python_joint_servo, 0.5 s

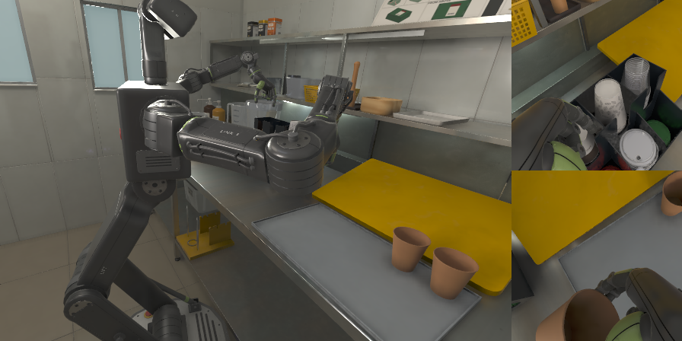R joints 87 57 -67 107 100 -84 105, 458 -156 288, -21 78 -59, 61 -37 -70, 81, tips 15 -2 124, 24 94 125, 6 94 125, -10 41 62, -21 40 57. L joints 112 66 -88 73 113 -83 13, 509 380 357, -20 -40 -89, -98 14 16, 48, tips 15 -4 125, 15 -90 126, 6 -43 74, -10 -40 66, -21 -39 59. Torso joints 464. Base. Camera 23 -849 512, 33 87 -36, 94 -33 6
right.servo_j([1.512, 0.992, -1.164, 1.859, 1.745, -1.467, 1.827])
right.gripper.move(0.081)
right.move_thumb(0.015, -0.002, 0.124)
right.move_index(0.024, 0.094, 0.125)
right.move_middle(0.006, 0.094, 0.125)
right.move_ring(-0.010, 0.041, 0.062)
right.move_little(-0.021, 0.040, 0.057)
left.servo_j([1.950, 1.157, -1.540, 1.279, 1.965, -1.450, 0.221])
left.gripper.move(0.048)
left.move_thumb(0.015, -0.004, 0.125)
left.move_index(0.015, -0.090, 0.126)
left.move_middle(0.006, -0.043, 0.074)
left.move_ring(-0.010, -0.040, 0.066)
left.move_little(-0.021, -0.039, 0.059)
torso.move(0.464)
base.move(0.000, 0.000, 0.000)

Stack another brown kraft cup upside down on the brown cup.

right.servo_j([1.411, 0.940, -1.138, 1.869, 1.806, -1.258, 2.141])
right.gripper.move(0.066)
right.move_thumb(0.014, 0.001, 0.124)
right.move_index(0.024, 0.091, 0.126)
right.move_middle(0.007, 0.092, 0.125)
right.move_ring(-0.010, 0.041, 0.063)
right.move_little(-0.021, 0.039, 0.057)
left.servo_j([1.811, 1.078, -1.500, 1.249, 2.212, -1.347, 0.435])
left.move_thumb(0.015, -0.003, 0.124)
left.move_ring(-0.010, -0.040, 0.065)
